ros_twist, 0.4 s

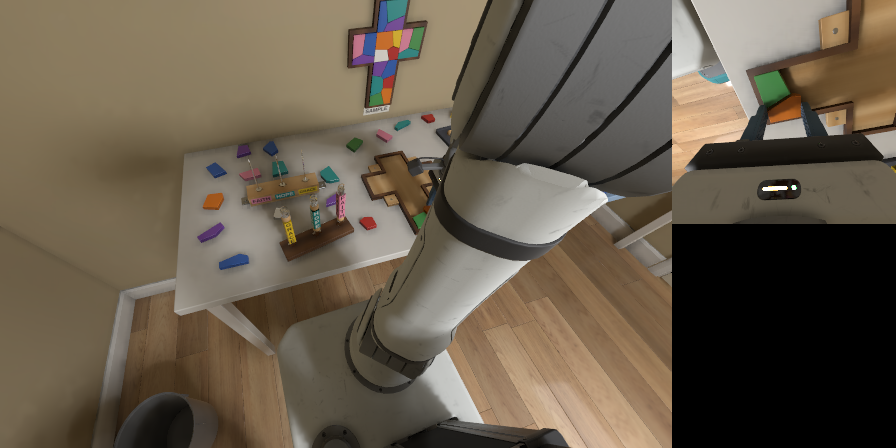R 284 -217 29, 0 0 -100, 98 -19 0, 48. Camera -8 128 527, 54 -18 -82, -31 -95 0

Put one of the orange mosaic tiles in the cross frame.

twist: {linear: {x: -0.003, y: -0.001, z: 0.000}, angular: {x: 0.00, y: 0.00, z: 0.00}}
gripper: {position: 0.063}
